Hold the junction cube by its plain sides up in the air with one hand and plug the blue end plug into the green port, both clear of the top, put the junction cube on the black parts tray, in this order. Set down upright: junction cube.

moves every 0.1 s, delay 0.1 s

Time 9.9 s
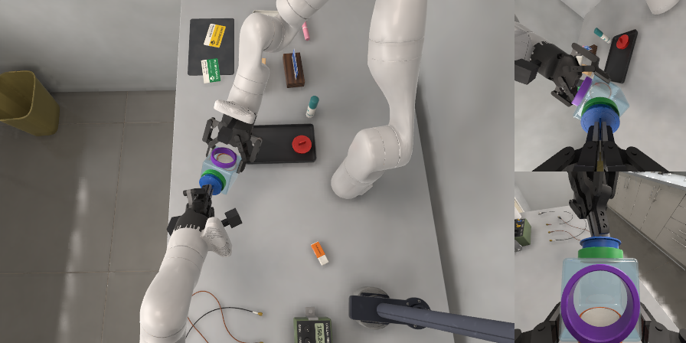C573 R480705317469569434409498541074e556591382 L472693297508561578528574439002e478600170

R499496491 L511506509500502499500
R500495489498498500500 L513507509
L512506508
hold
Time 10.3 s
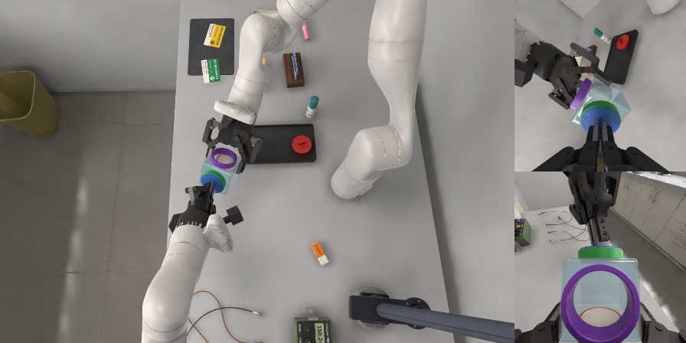C573 R480705317469569434409497541074e556591382 L473694299509561578528574439002e477601172

R500498494 L508504505
R500499497499500500500 L504502503500501500500
R500500500500500500500 L501500501500500500500
R500500502 L498499500
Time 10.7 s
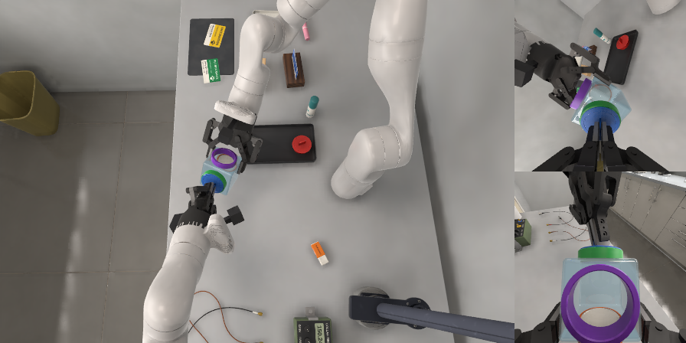C573 R480705317469568434409497541074e556591382 L473694299509562578528574439002e477600172

L497499499
hold
R500501502
hold
L498499498500500501524
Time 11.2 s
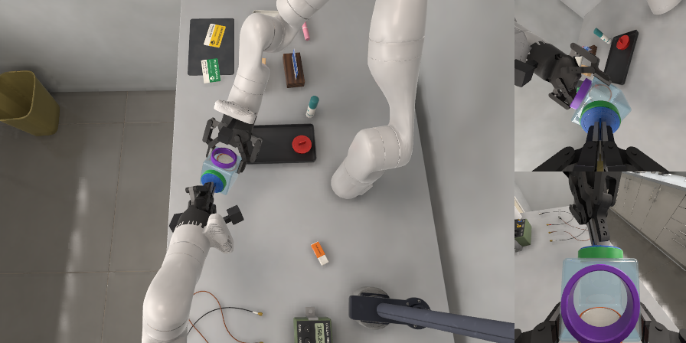C573 R480705317469568434409498540074e556591382 L473694299509562578529574439002e477601172

hold
hold
hold
hold
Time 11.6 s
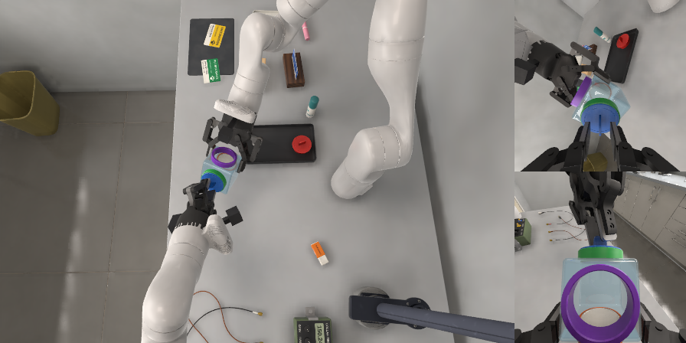C573 R480705317469569434409498540074e556591382 L472694298508562578528574439030e477600171

hold
L500499499
L498495494
L496490486500500500511e507490488
R501499501501499500500 L494484475e510485478
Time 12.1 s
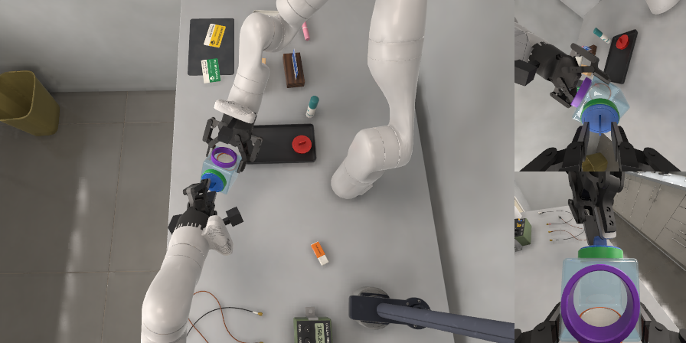C573 R480705317469569434409498540074e556591382 L472692296509562578528574439030e479598169

R502500502501497501500 L493479467500500499540e512483469
R503500503502494501500 L493478462500500500538e514483465
R504500505503491501500 L496480461500500500532e516484465
R506500507505487501500 L497485469e513488473
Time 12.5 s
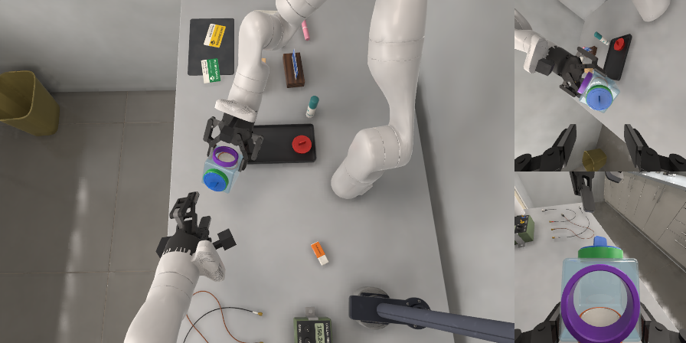C573 R481705318471569434407496536074e555591382 L469684283508562578528574439072e483592158

R508501509505484502500 L498491480
R509501510506483502500 L500496491
R509501510506483502500
R509501510506483502500
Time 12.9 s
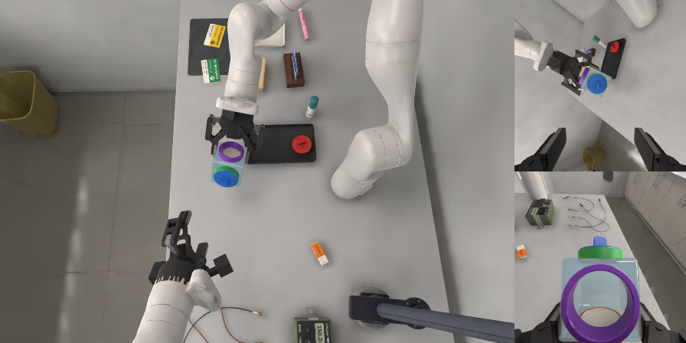C573 R484705322484574434401491514074e552590380 L469680274508561578529574439085e488588149

R509501510506483502500
R509501510506482502500
R508501510507482502500
R508501510506483502500
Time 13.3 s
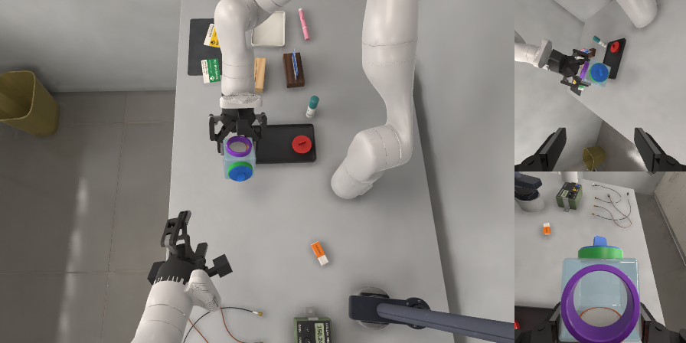C573 R489706327499580440402486483074e548590379 L469679274508562578529574439085e487588149

R508501510506483502500
R508501510506483502500
R509501510506482502500
R508502511506482502500
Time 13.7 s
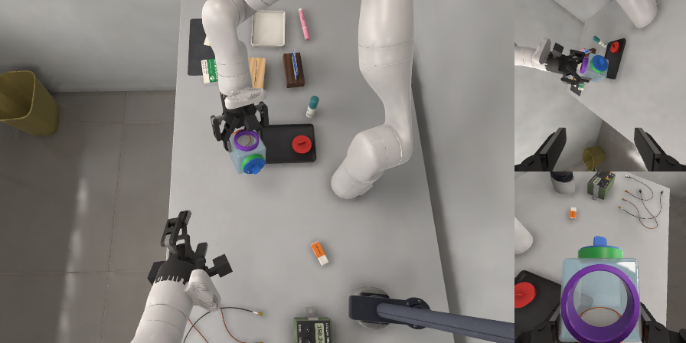C573 R492706331510585448409486460074e546589377 L469679274508562578529574439085e487588150

R508503510506483502500
R509505510507483502500
R509507510507483502500
R509509510506483502500
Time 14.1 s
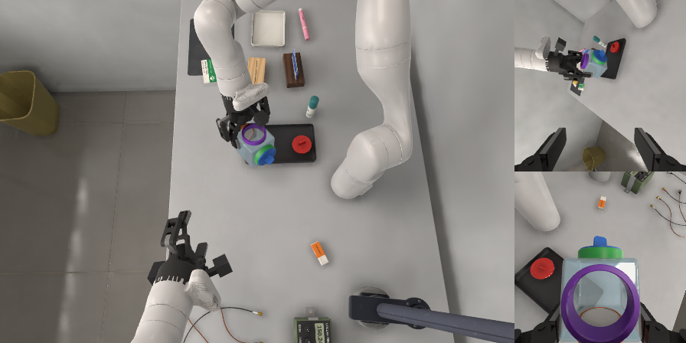C573 R496708336519590460424488436074e543589375 L469679274508562578529574439085e487588150

R508510510506483502500
R508512510506482503500
R508512511506482503500
R508512511506483502500
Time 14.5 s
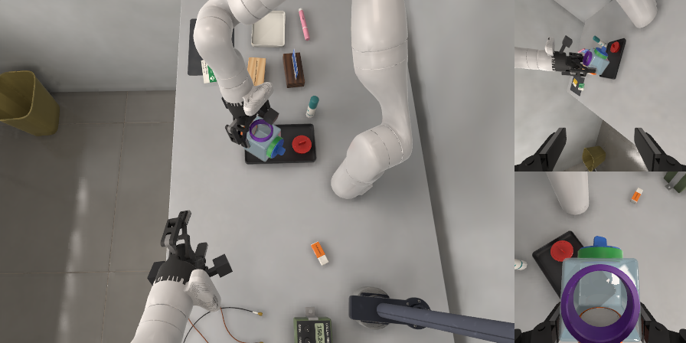C573 R500713341525593474445492417074e540588374 L469679274508562578529574439085e487588150

R508513510507484502500
R507515508506486502500
R505517506504489502500
R503522504502494501500
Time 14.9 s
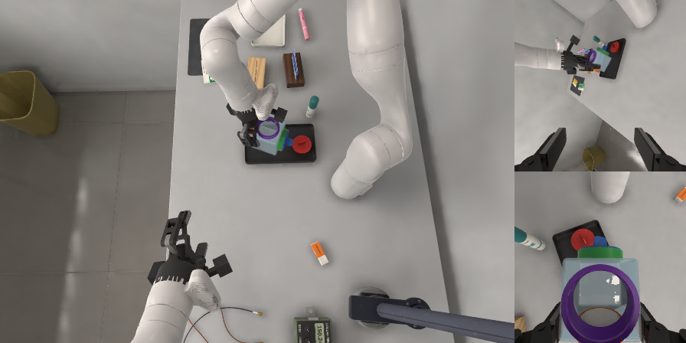C573 R503719345526596489467498406074e537588373 L469679274508562578529574439085e487588150

R501524502
R500520501501499500500
R500515500
R500510500
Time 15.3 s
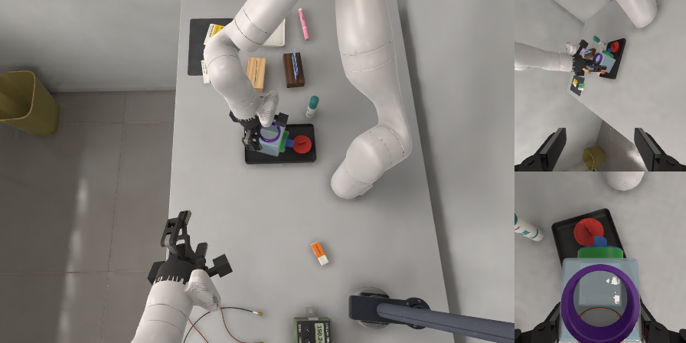C573 R504729346526596492473500404074e530593376 L469679274508562578529574439085e487588150

R500506499
hold
hold
hold
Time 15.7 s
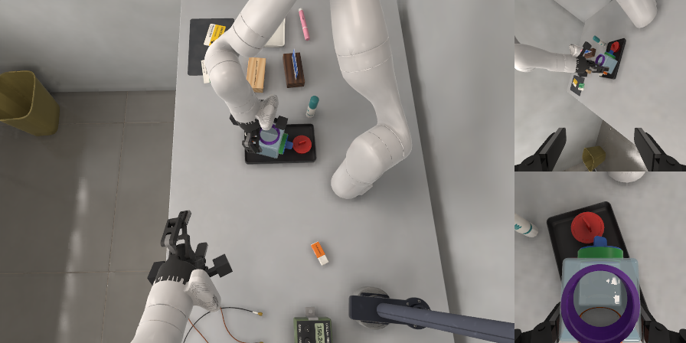C573 R504732346526596493473500404074e528595376 L469679274508562578528574439085e487588150

R500501500500500500511
hold
hold
R500500500
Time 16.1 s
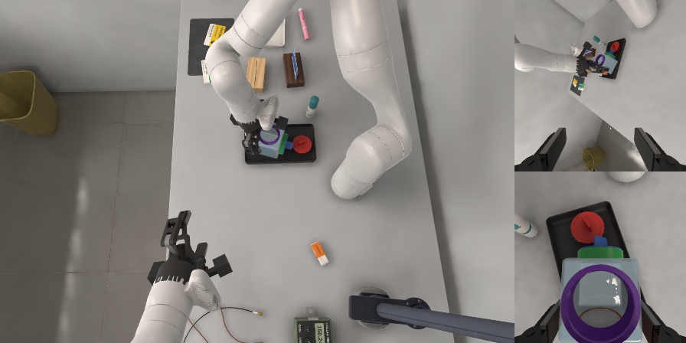C573 R504732346525596493473500404085e528595376 L469679274508562578529574439085e487588149

R500497500
R499493500
R497486501
R497479502
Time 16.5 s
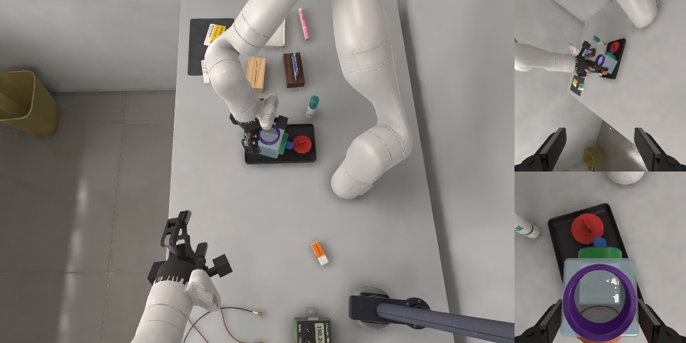C573 R504730346525596493473500404085e529594376 L469680274508562578529574439085e487589149

R496472501
R495468502
R494465502
R495463502
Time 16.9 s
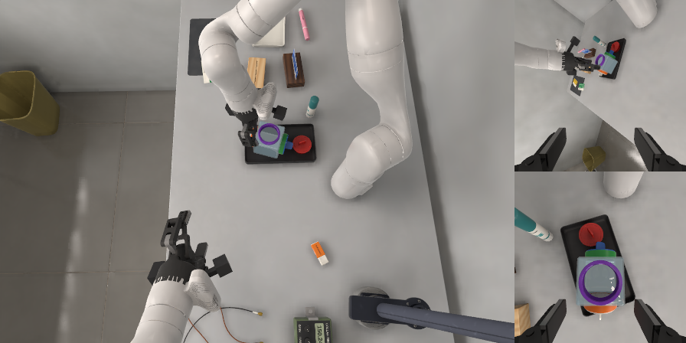C573 R502715347525597493473500404085e539586370 L469680274508561578529574439085e487589149

R496467501
R497476501
R498487501
R499495500
